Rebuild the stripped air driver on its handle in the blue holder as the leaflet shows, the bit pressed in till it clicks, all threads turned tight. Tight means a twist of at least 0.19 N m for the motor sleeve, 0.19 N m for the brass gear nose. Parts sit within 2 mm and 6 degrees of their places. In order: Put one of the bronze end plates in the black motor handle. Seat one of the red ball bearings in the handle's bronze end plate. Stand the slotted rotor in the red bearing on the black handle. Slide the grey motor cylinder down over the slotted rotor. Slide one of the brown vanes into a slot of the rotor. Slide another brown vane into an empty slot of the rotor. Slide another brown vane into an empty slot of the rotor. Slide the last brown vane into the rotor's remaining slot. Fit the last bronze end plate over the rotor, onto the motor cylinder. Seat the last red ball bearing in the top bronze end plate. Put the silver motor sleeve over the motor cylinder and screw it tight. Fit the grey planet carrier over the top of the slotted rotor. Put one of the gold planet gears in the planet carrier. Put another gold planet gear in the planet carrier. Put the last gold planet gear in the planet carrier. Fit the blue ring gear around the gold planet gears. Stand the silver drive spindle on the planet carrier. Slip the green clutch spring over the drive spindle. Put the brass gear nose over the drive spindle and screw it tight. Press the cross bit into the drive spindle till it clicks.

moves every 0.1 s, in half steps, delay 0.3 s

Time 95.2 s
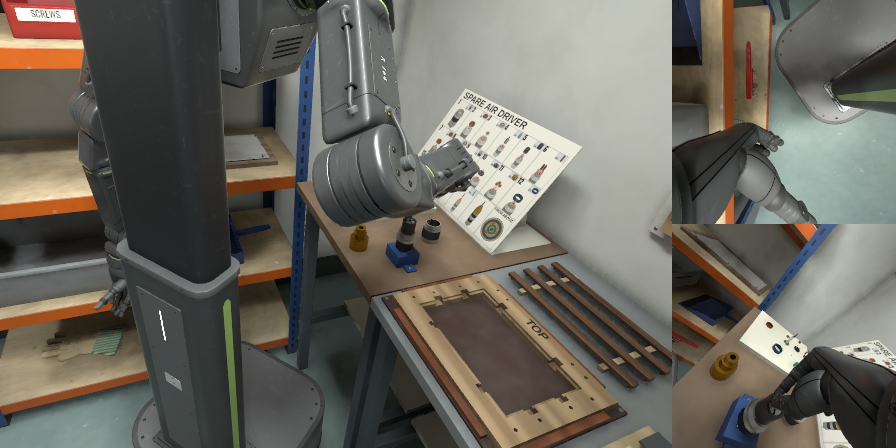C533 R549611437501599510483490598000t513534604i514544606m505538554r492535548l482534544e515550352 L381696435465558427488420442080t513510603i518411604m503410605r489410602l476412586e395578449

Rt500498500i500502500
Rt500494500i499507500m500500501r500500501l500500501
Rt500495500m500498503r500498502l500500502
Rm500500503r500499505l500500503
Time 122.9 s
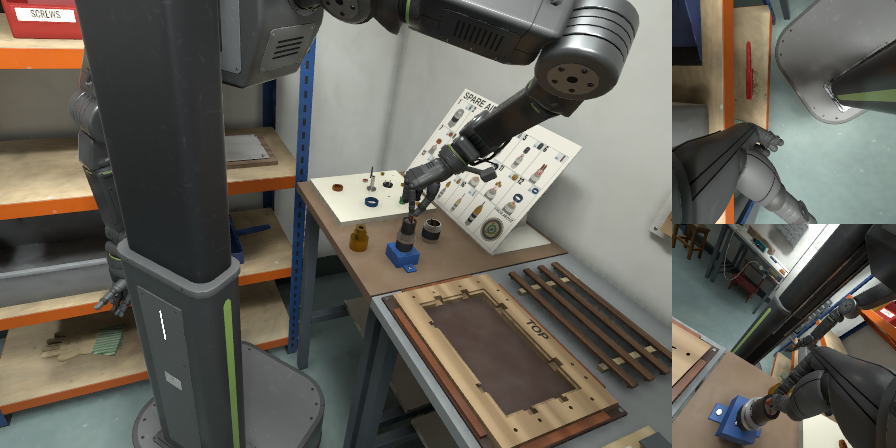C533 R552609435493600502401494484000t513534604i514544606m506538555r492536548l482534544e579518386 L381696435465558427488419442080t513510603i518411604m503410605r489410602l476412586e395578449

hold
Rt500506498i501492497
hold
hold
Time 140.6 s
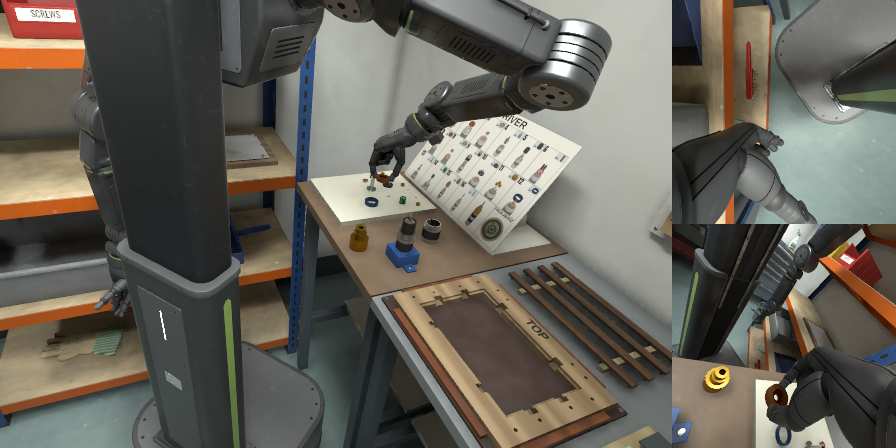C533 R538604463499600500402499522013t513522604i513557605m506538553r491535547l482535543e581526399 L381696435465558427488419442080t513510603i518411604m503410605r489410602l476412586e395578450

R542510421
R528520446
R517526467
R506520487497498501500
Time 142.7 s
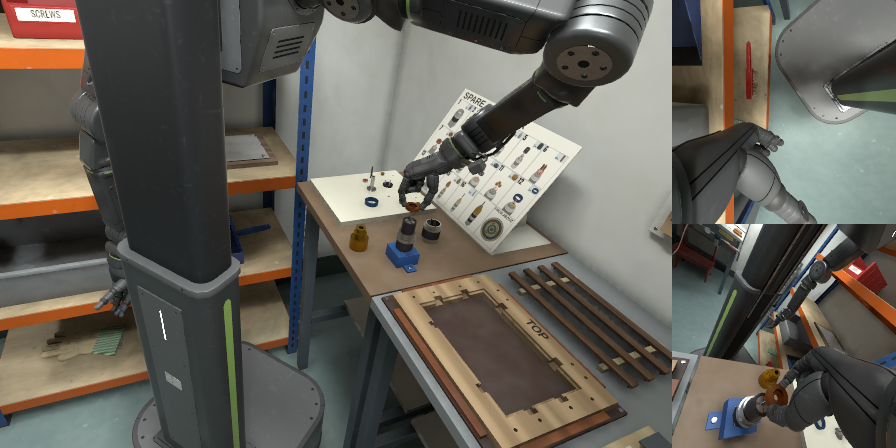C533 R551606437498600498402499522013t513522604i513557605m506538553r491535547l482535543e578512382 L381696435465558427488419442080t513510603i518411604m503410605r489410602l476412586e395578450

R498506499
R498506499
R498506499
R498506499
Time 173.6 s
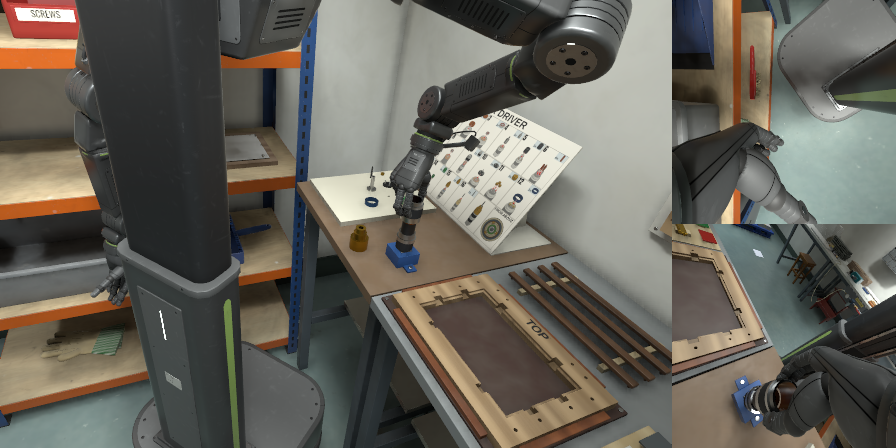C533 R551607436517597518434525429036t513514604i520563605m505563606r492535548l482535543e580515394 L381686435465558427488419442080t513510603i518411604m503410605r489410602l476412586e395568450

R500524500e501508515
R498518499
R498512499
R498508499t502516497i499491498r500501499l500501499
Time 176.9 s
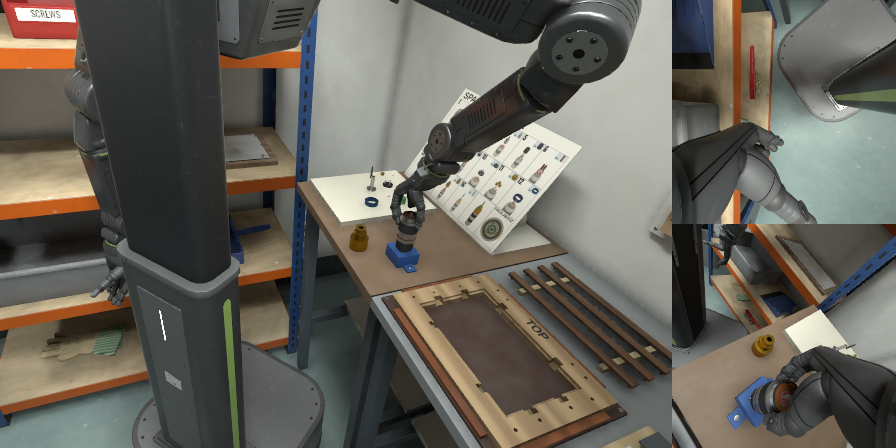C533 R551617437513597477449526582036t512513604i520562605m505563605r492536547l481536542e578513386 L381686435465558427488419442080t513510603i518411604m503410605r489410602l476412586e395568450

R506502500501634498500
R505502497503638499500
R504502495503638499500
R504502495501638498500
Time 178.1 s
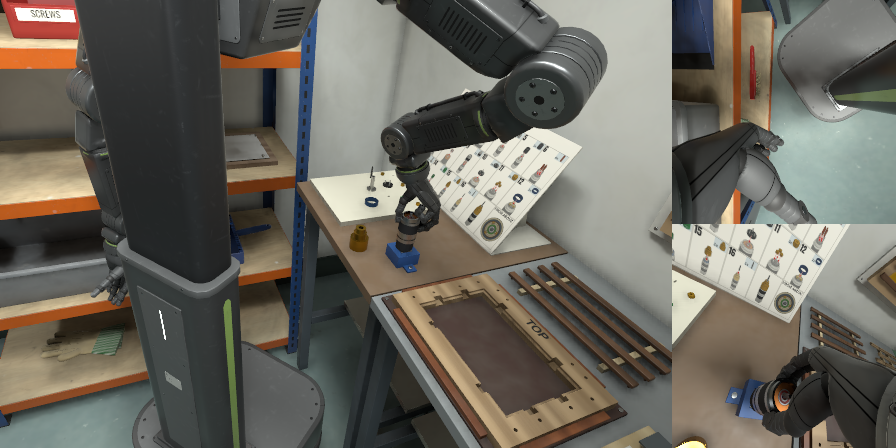C533 R552617437475597504596525492036t513513604i520562606m505563605r492536547l481536542e572527383 L381686435465558427488419442080t513510603i518411604m503410605r489410602l476412586e395568450

R498502499498520499500
L499500502
hold
hold
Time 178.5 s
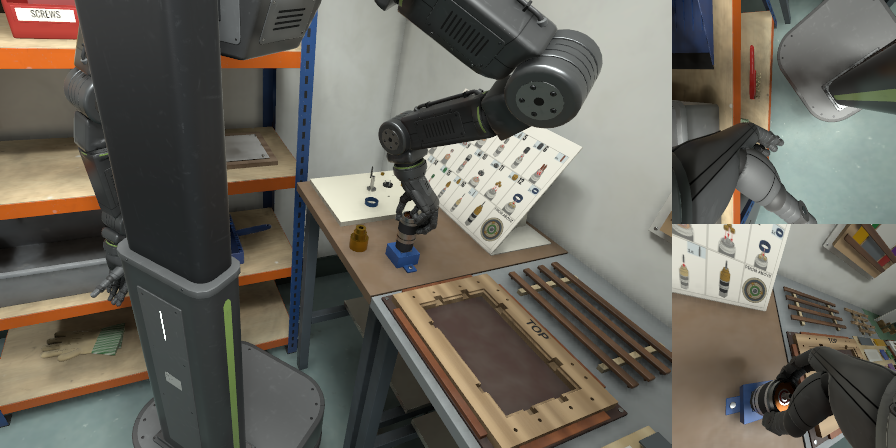C533 R552617437478597511589525462036t513513604i520562606m505563605r492536547l481536542e573528388 L381686435465558427488419442080t513510603i518411604m503410605r489410602l476412586e395568449

Rt502515497i499493498m499493498
Rt501506499i500497499m500497499
Rt500499500i500501500m500501500
hold
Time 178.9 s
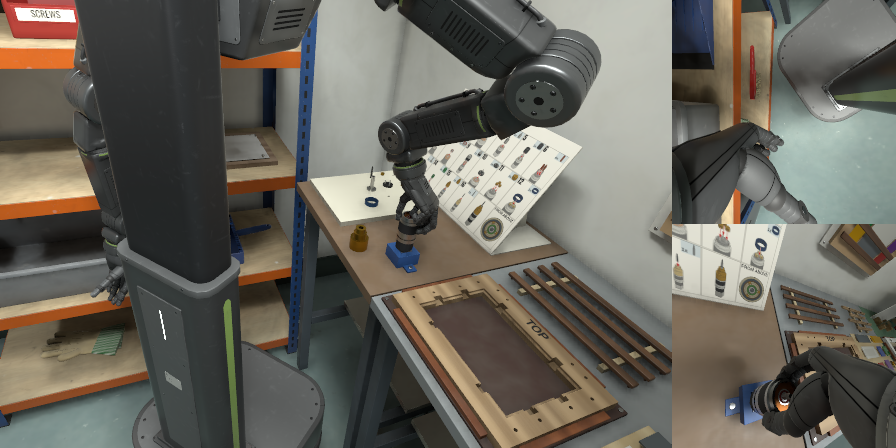C533 R552617437478597512589525461036t514513604i520562606m505563605r492536547l481536542e574528389 L381686435465558427488419442080t513510603i518411604m503410605r489410602l476412586e395568449

Rt500499500i500502500m500502500
Rt500498500i500502500m500502500
Rt500496500i500505500m500505500
Rt499495500i500507500m500506500r500500503l500499501
Rt499498500i500505500m500504500r500499504l500499504
Rr500498506l500498503
R500498500500496500500r500499503l501498505
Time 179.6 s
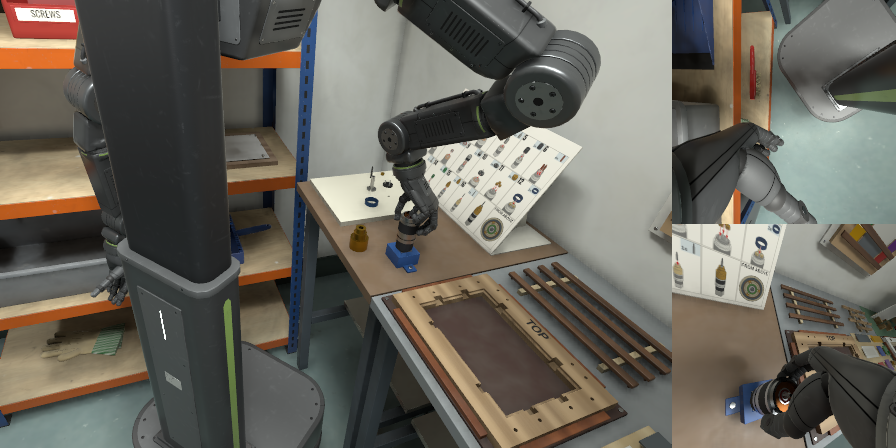C533 R552617437478597511589525461042t514511604i520565605m505566605r492536547l481536542e574528389 L381686435465558427488419442080t513510603i518411604m503410605r489410602l476412586e395568449

R499498502499462502500
R501498504498414506500r500500502l501500503
R500498506496376505500
R498498506496360505500l500500501
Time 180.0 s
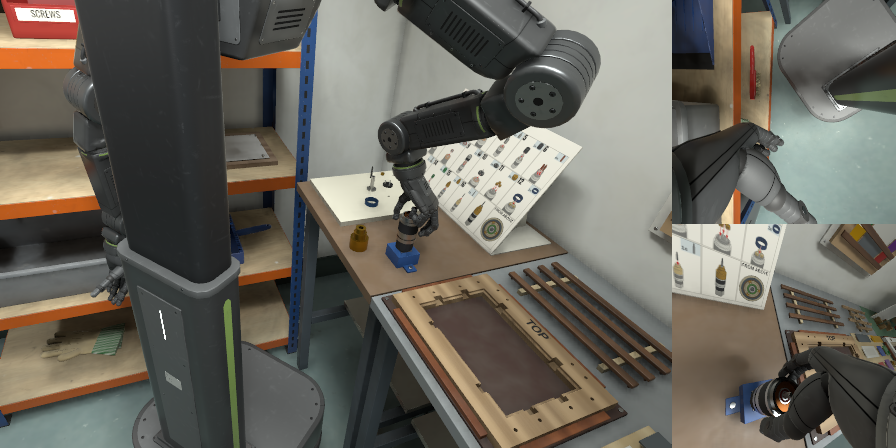C533 R552617437478597511589525461050t513508604i520571605m505570605r492535552l482533546e574528389 L381686435465558427488419442080t513510603i518411604m503410605r489410602l476412586e395568449

R496498505497354503500
R496498505499354504500r500499501
R494498505499352502500
R495498503499352502500
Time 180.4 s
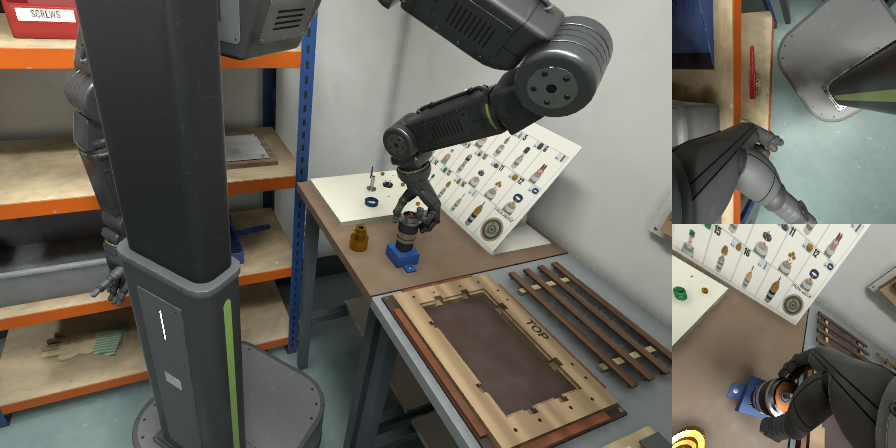C533 R552617437473596494595528516050t513508604i520571605m505570605r492535554l482533549e575523386 L381686435465558427488419442080t513510603i518411604m503410605r489410602l476412586e395568449

R495498503499352502500e511466506
R493498502501354503500
R495498503501356503500
R494498500501358503500
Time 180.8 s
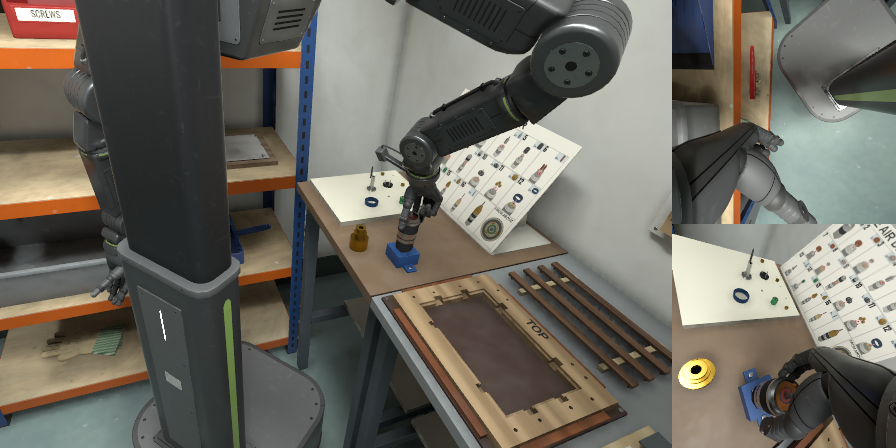C533 R551617437486595474549530582050t513508604i520571605m505570605r492534555l482533550e577516384 L381686435465558427488419442080t513510603i518411604m503410605r489410602l476412586e395568449

R496498501501360503500
R496498501501360503500
R494498500501360503500
R494498498499356502500
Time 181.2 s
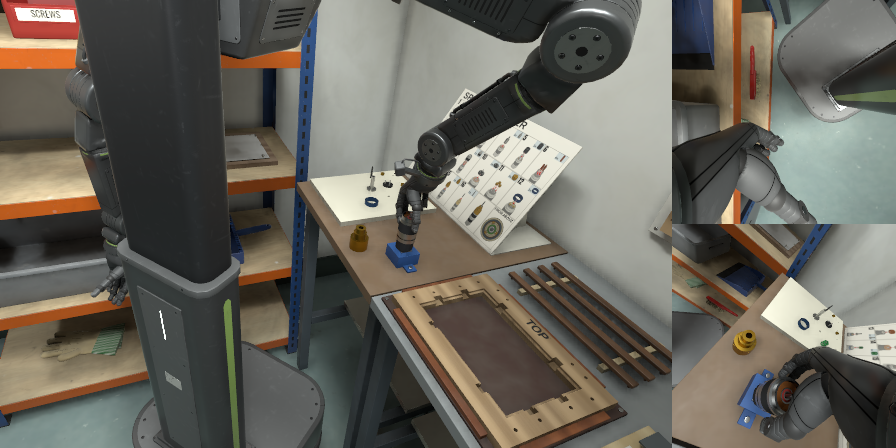C533 R551617437507595470481531593050t513508604i520571605m505570605r492534555l482533550e578512386 L381686435465558427488419442080t513510603i518411604m503410605r489410602l476412586e395568450

R495498496499354502500
R497498497499352502500
R497498495497352501500
R499498496497354501500e508514547
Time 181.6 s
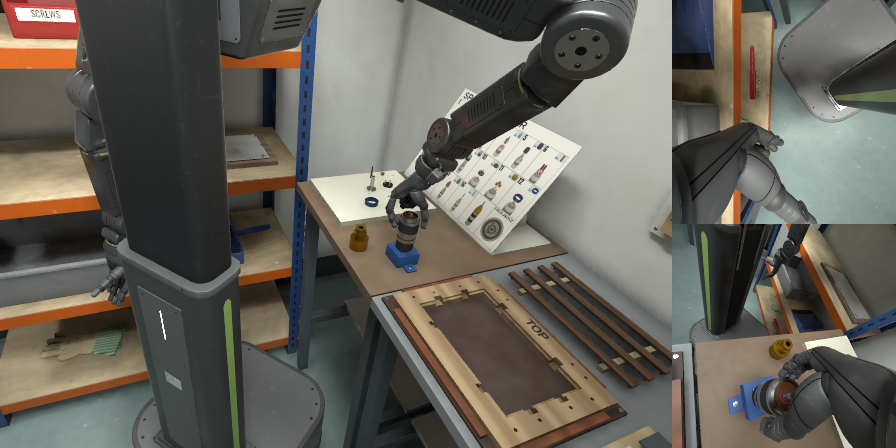C533 R551617437527595487414530541050t513508604i520571605m505570605r492534555l482533550e580512391 L381686435465558427488419442080t513510603i518411604m503410605r489410602l476412586e395568450

R499498497497384501500
R500498500498430499500
R498500499498470499500
R498500499
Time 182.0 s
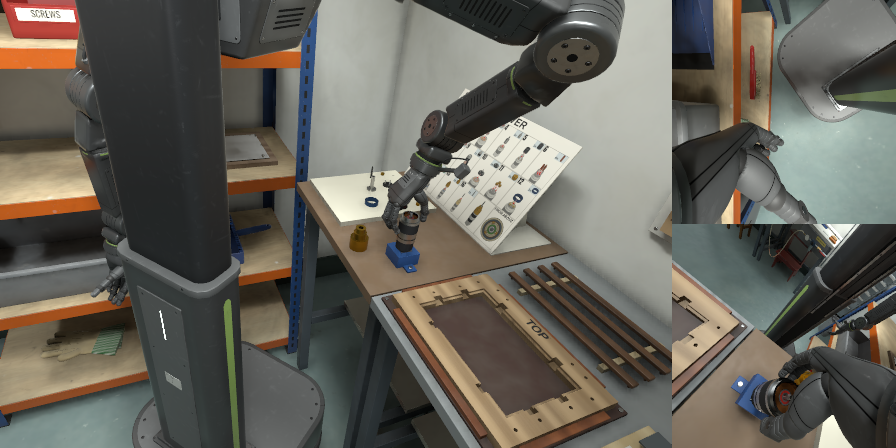C533 R551617436527595512413530461050t513508604i520571605m505570605r492534555l482533550e581515398 L381686435465558427488419442080t513510603i518411604m503410605r489410602l476412586e395568450

hold
hold
Rt500504500i500497500m500497500
Rt500506500i500495500m500495500
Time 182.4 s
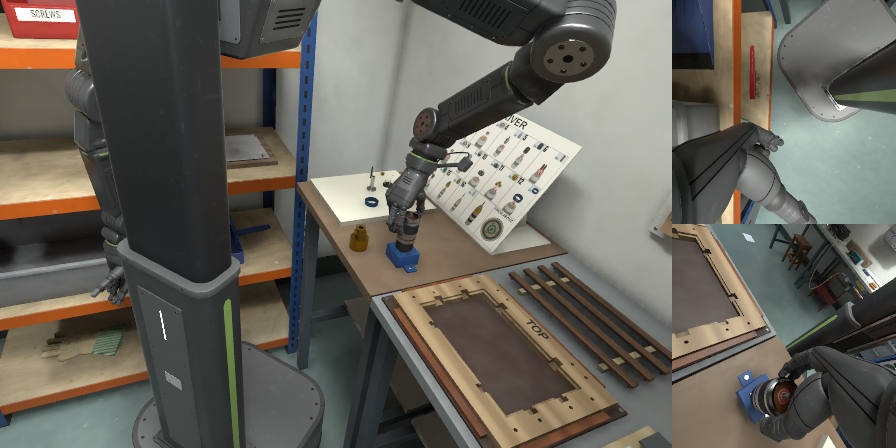C533 R551617437522596520428529437050t513508604i520571605m505570605r492534555l482533550e582516401 L381686435465558427488419442080t513510603i518411604m503410605r489410602l476412586e395568450

Rm500495500
Rt500505500i500495500m500495500
Rt500499500i500495500m500495500
Ri500495500m500499500
Rt500504500i499499500m500499500
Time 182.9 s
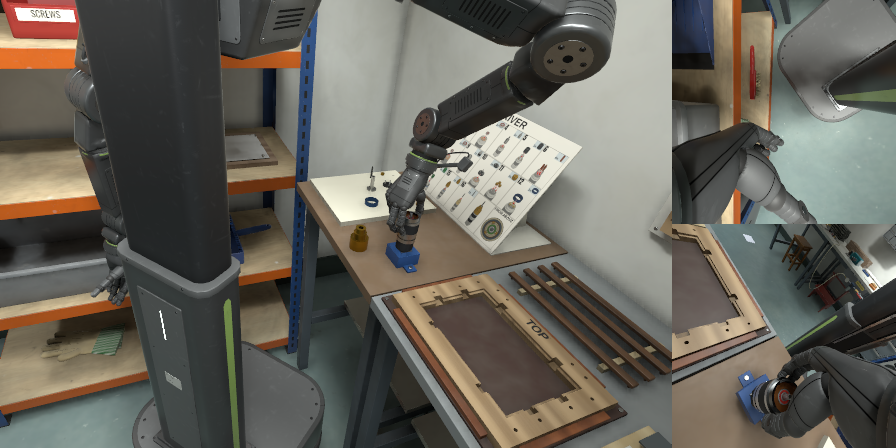C533 R551617437522596519429529436042t513512604i520567605m505566605r492534555l482533550e582516401 L381686435465558427488419442080t513510603i518411604m503410605r489410602l476412586e395568450

Rt500511499i499498499m500497499r500500499l500500499
Rt501515498i499496499m500495498r500500497l501500498
Ri499495499m500494498
Ri499493499m500493498l501500498
Rt500512498r500500498l500500498
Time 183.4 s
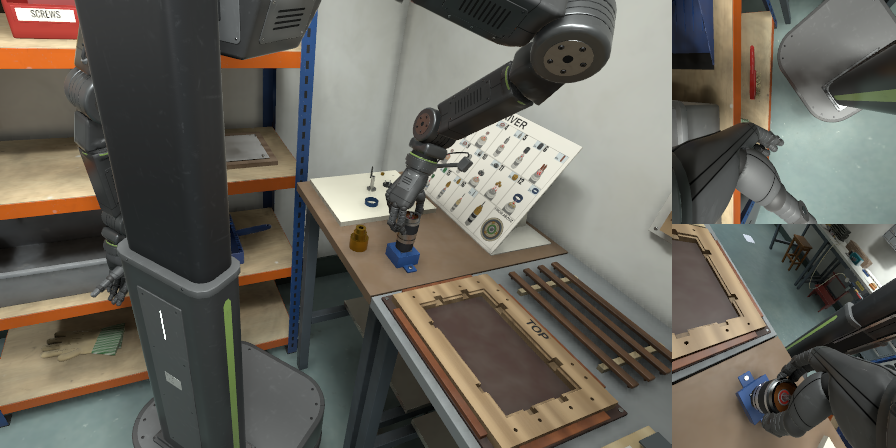C533 R551617437522596519429529436039t513513605i520564605m505564605r492534555l482533549e582516401 L381686435465558427488419442080t513510603i518411604m503410605r489410602l476412586e395568450

Rt500510499i500494500m500494499r500500498
Rt500508499i500496500m500495499r500500498l500500498
R497498501500510500500r500500498
R497498501500552500500t500509499r500500498l500501498
R497500503501598498500
R498500506501630498500
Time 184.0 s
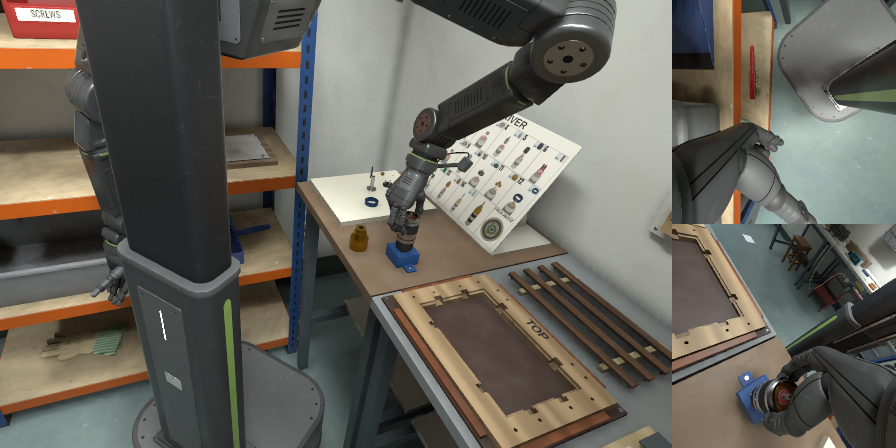C533 R551617437522596519429529436038t513513604i520564606m505564605r492534551l482533546e582516401 L381686435465558427488419442080t513510603i518411604m503410605r489410602l476412586e395568450

R498498506501642498500i499495499m500494499r499501499l500501499
R500498506502646501500t502511499
R502498507502646501500t502512498i499494499m500493498
R503498505502644501500t503513498r500501499
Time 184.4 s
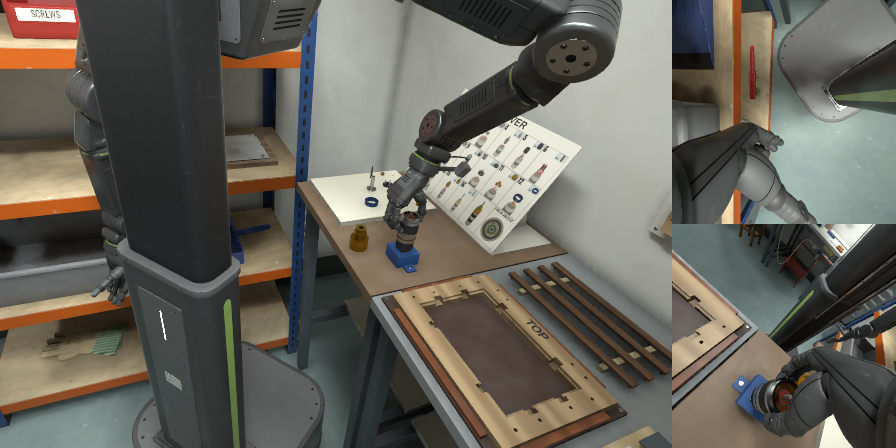C533 R551617437527596510411529464038t512513604i520564606m505564605r492534549l482534544e581515397 L381686435465558427488419442080t513510603i518411604m503410605r489410602l476412586e395568450

R503500505503642499500m499492498
R503498503503640499500t502512498r500501499
R504498501501640498500r500501499
R504498501500642500500
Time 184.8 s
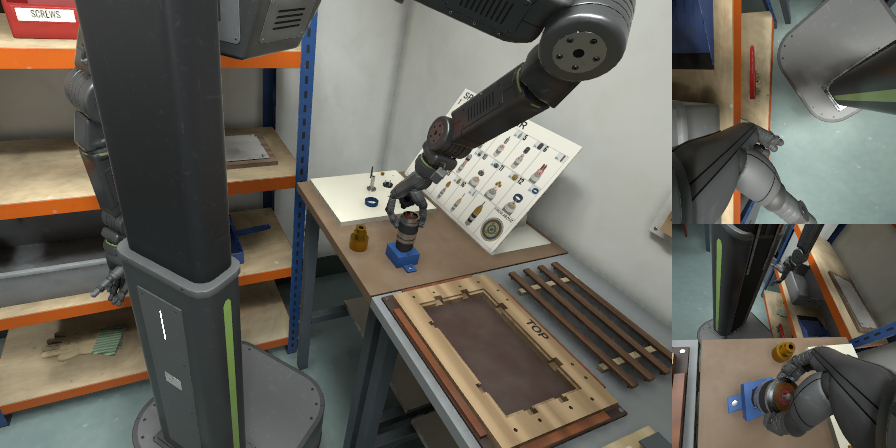C533 R551617437525595483419530551038t512514604i520564605m506565605r491535548l482535543e580513390 L381686435465558427488419442080t513510603i518411604m503410605r489410602l476412586e395568450

R506500502501644498500
R506500500503646499500
R505500497501646496500
R505498497501648496500
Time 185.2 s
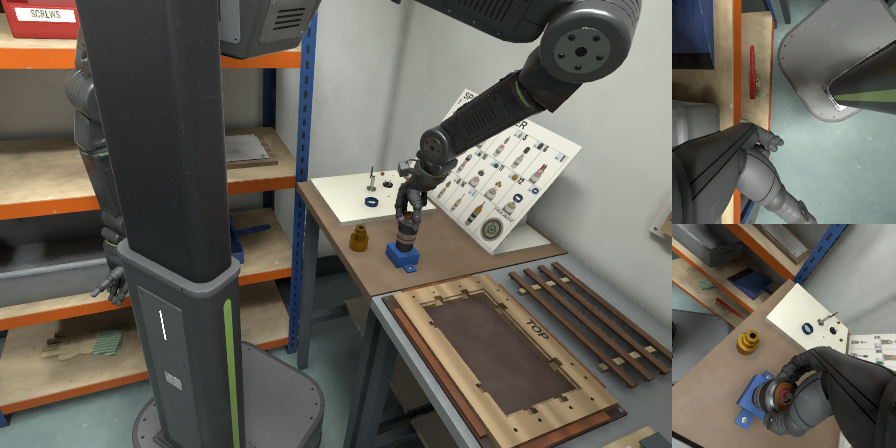C533 R551617437505595470482531594038t512514604i520564605m505565605r492536547l482535543e578512386 L381686435465558427488419442080t513510603i518411604m503410605r489410602l476412586e395568450

R504498495499648497500
R502500494501648498500
R500500494499646497500
R498500493499646497500e490544518
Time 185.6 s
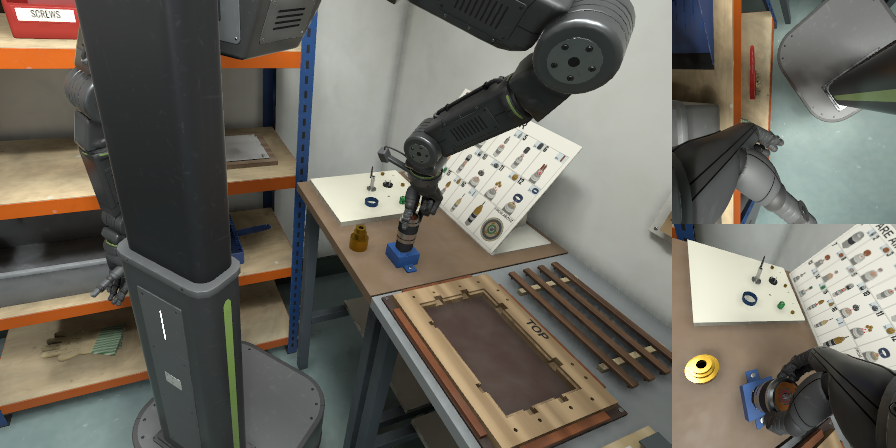C533 R551617437481595477559530575038t513514604i520564605m505565605r492536547l482535543e576516384 L381686435465558427488419442080t513510603i518411604m503410605r489410602l476412586e395568450

R498500493498642499500
R497498495498604499500
R497498497498558499500
Rt502510499i499494499m500493499
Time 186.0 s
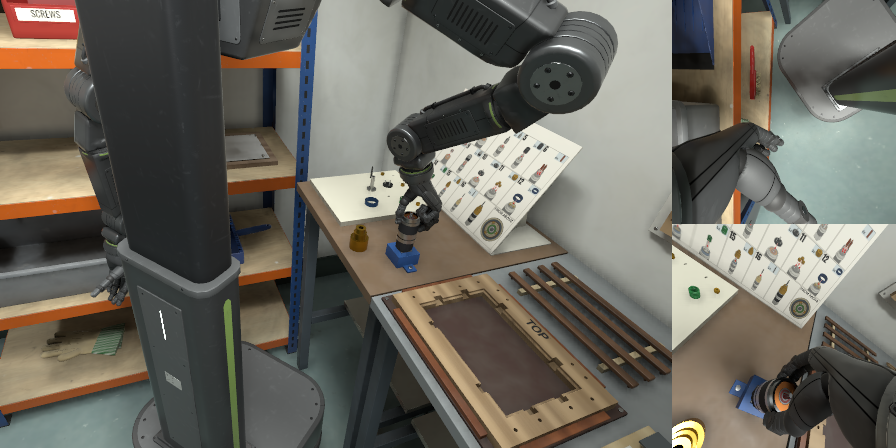C533 R552617437471596499595529505038t513514604i520564605m505565605r492536547l482535543e575523386 L381686435465558427488419442080t513510603i518411604m503410605r489410602l476412586e395568450

Rt502508499i499495499m500494499
hold
Rt501510499
Rt500511498i499494499m500493498
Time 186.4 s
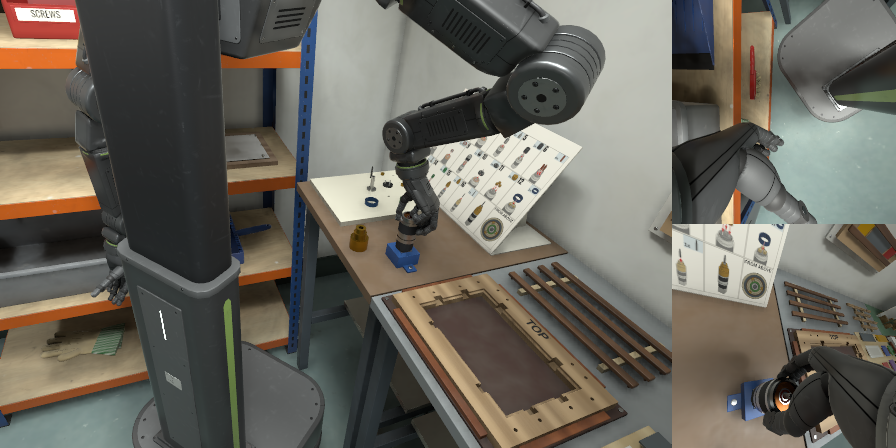C533 R552617437474596512588529461038t513514604i520564605m505565605r492536547l482535543e574527388 L381686435465558427488419442080t513510603i518411604m503410605r489410602l476412586e395568450

Rt500512498i499493499
R497498501t500508499i500495500m500494499
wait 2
Rt500504499i499497499m500497499
Rt500501500i499500500m500499500
Rt500499500i500501500m500501500
Rt500499500i500502500m500502500
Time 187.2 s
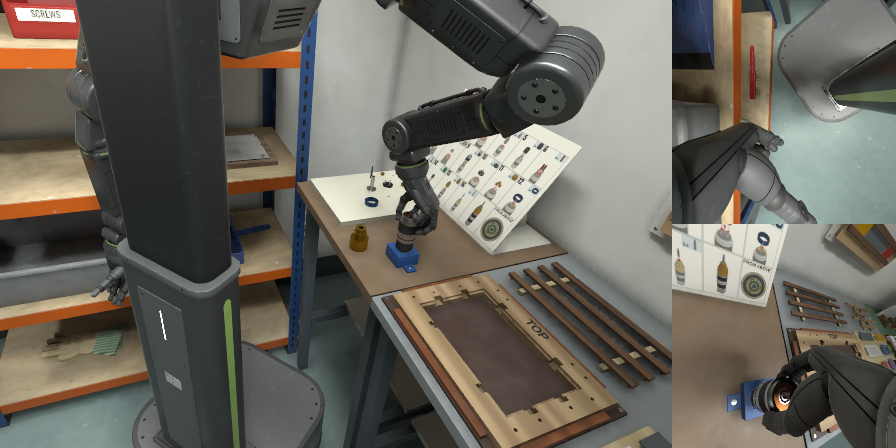C533 R552617437474596512588529461039t513513604i520565605m505565606r492536547l482535543e574527388 L381686435465558427488419442080t513510603i518411604m503410605r489410602l476412586e395568450

Rt500498500i500502500m500502500
Rt500497500i500503500m500503500
Rt500496500i500504500m500504500r500499502l500499502
Rr500498505l500499503
Rt499498500r500500504
Rr500500502l501499504
R499500502500478500500r500500502
R499500504500434500500l500500503
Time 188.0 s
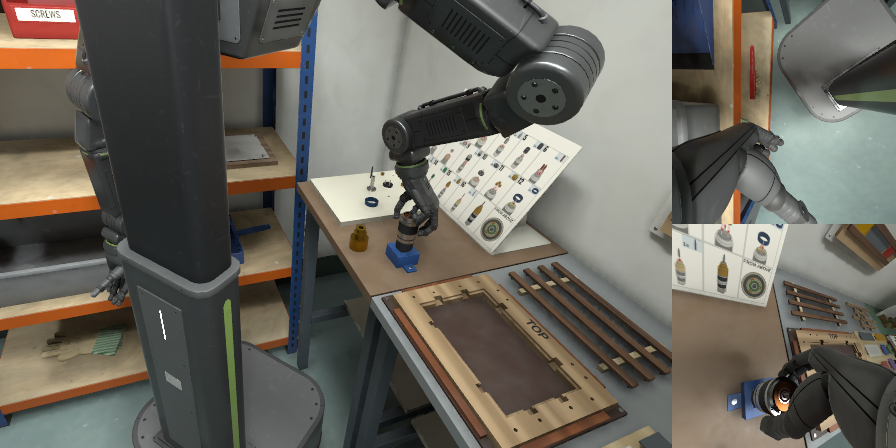C533 R551617437473596512587529461049t513509604i520570606m505570606r492535549l482534545e574527388 L381686435465558427488419442080t513510603i518411604m503410605r489410602l476412586e395568450

R498500506500390500500r500500502
R498498506500364500500r500500502
R498498506500356500500
R496498505500354500500
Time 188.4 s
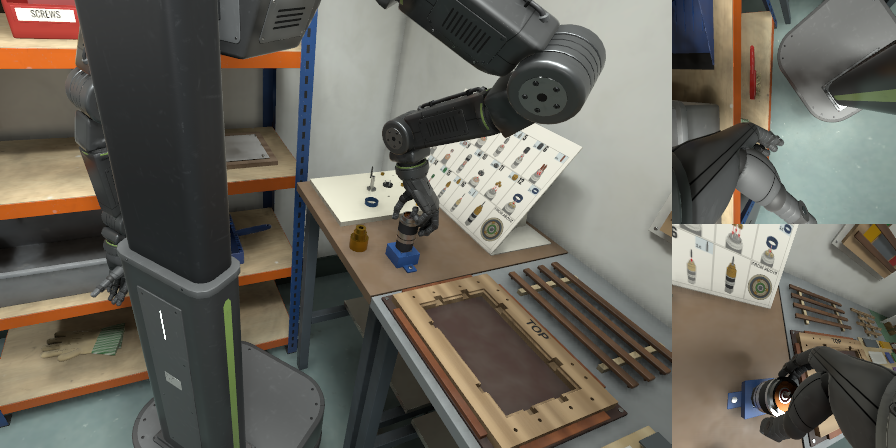C533 R551617437472596508592529473050t513508604i520571606m505571606r492534553l482533549e574526387 L381686435465558427488419442080t513510603i518411604m503410605r489410602l476412586e395568450

R496498505500354500500r500500501
R494498505500352500500
R495500503499352502500r500499501
R495498503501352503500
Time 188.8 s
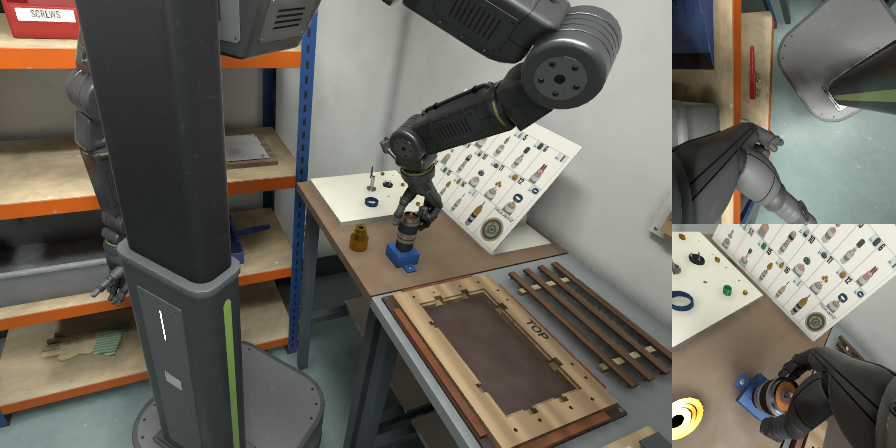C533 R551617437475596485583529547050t512508604i520571606m505571606r492534554l482533550e575520385 L381686435465558427488419442080t513510603i518411604m503410605r489410602l476412586e395568450

R496498501501354503500
R494498500502358501500
R494498500502360501500
R495498503502360501500e514496534
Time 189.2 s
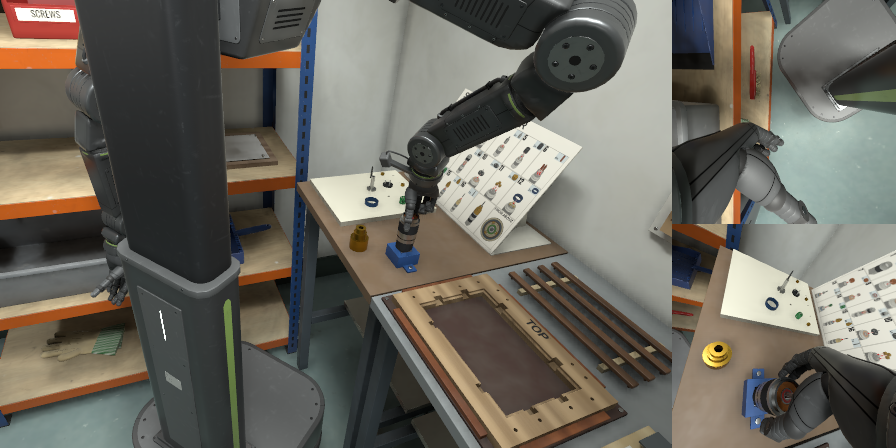C533 R551617437492595471528531591050t512508604i520571606m505571606r492534555l482533550e577514384 L381686435465558427488419442080t513510603i518411604m503410605r489410602l476412586e395568450

R496498501501360503500
R496498501499358502500
R495498496499356504500
R495498496499354504500
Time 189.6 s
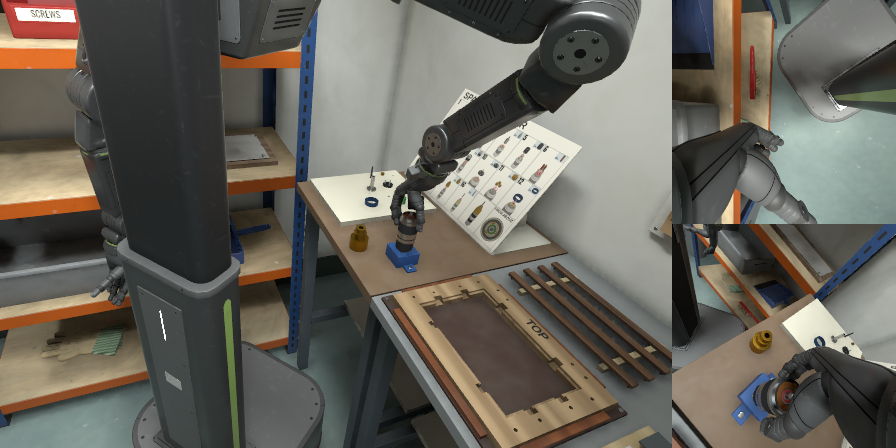C533 R551617436519595476443530576050t512508604i520571606m505571606r492533556l482533550e579513387 L381686435465558427488419442080t513510603i518411604m503410605r489410602l476412586e395568450

R497498495497352501500
R499498496497352501500
R499498497498366499500
R499498497497410501500
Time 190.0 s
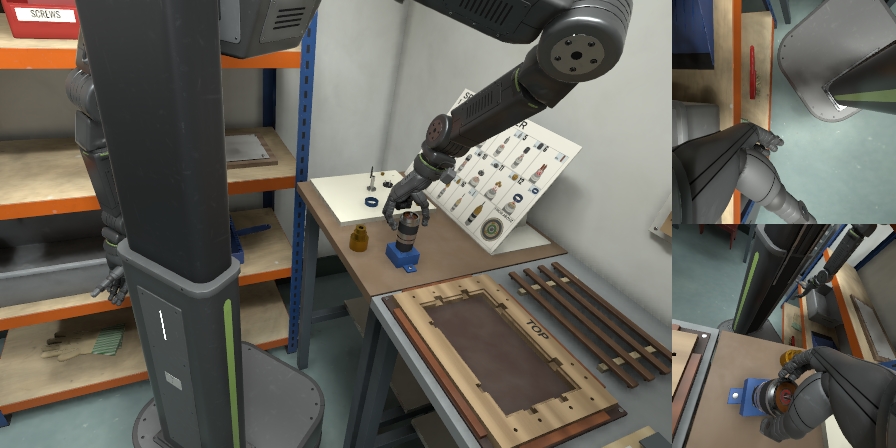C533 R551617437530595494407530519050t512508604i520571606m505571606r492533556l482533550e580514393 L381686435465558427488419442080t513510603i518411604m503410605r489410602l476412586e395568450

hold
R500500500498486499500
hold
hold
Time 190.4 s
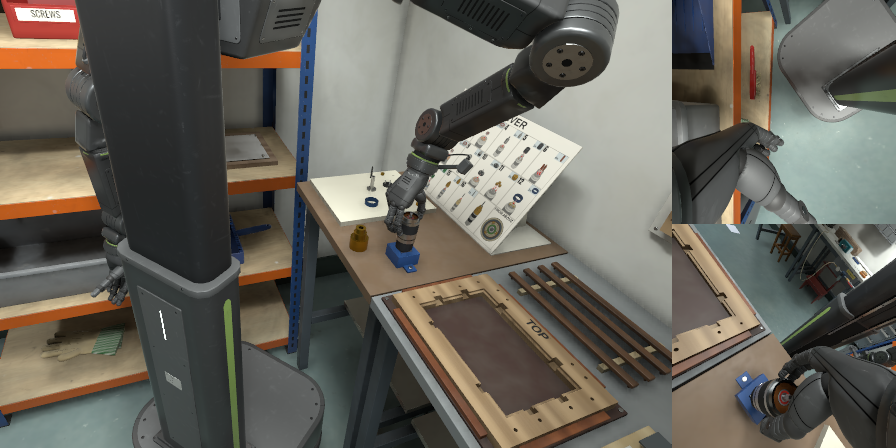C533 R551617437524596517422530444050t512508604i520571606m505571606r492533556l482533550e581517399 L381686435465558427488419442080t513510603i518411604m503410605r489410602l476412586e395568450

R497498501
hold
Rt500504500i500496500m500496500
Rt500505500i500495500m500495500
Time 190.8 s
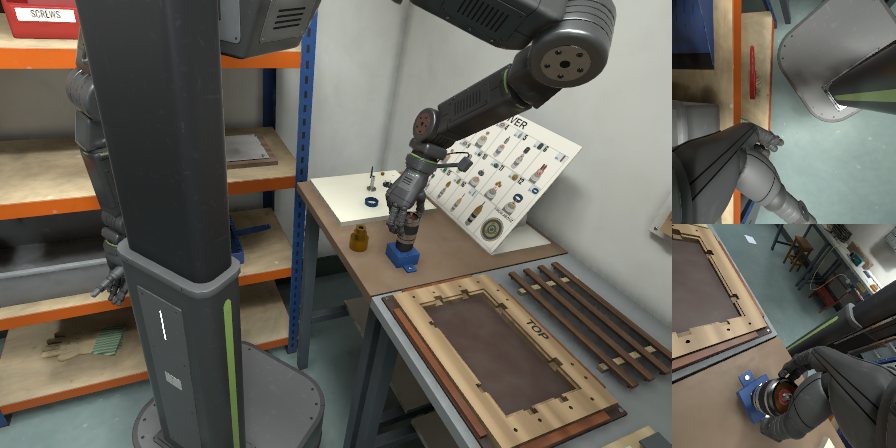C533 R551617437522596519429529435050t512508604i520571606m505571606r492533556l482533550e581517400 L381686435465558427488419442080t513510603i518411604m503410605r489410602l476412586e395568450

Rt500505500m500495500
Rt500504500i500495500m500494500
Rt500504500i500495500m500494500
Rt500499500i500499500m500499500
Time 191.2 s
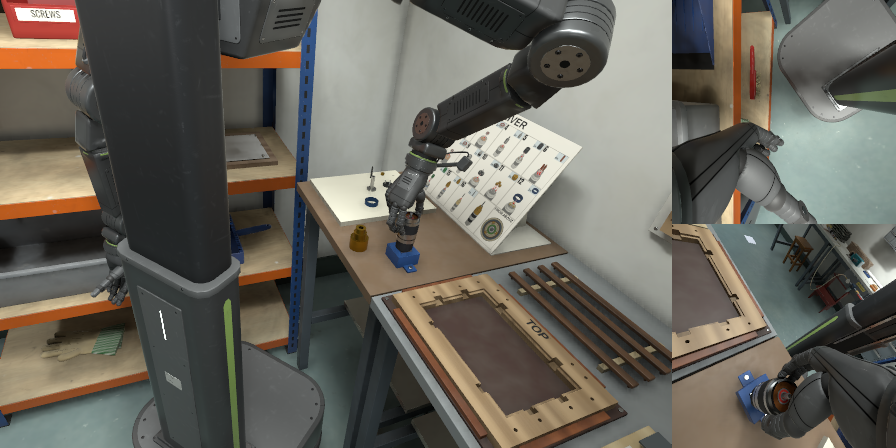C533 R551617437522596519429529436043t513511604i520567606m505567606r492533556l482533550e581517400 L381686435465558427488419442080t513510603i518411604m503410605r489410602l476412586e395568450

Rt500505500i499498500m500498499
Rt501510499i499496499m500496498r500500498l501500498
Rt501513498i499494499m500494498
Rr500500497
Rt501512498i499492499m500493498l500500498
Rr500500498
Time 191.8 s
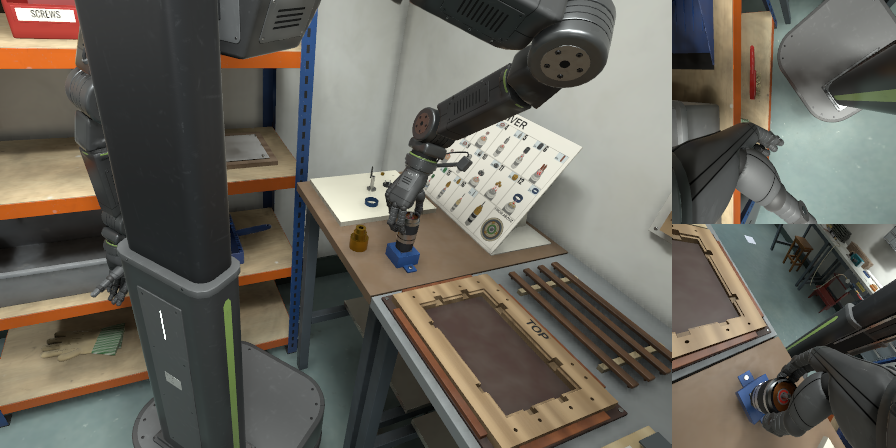C533 R551617437522596519429529436040t512512605i520565606m505564606r492533555l482533550e581517400 L381686435465558427488419442080t513510603i518411604m503410605r489410602l476412586e395568450

R498500499500514500500r500500498l500500498
R497500501500556500500t501512498r500500498e502488488
R497500503500602500500
R496498505503632499500i500494499m500494499r500500498l500501498
R498498506503644499500
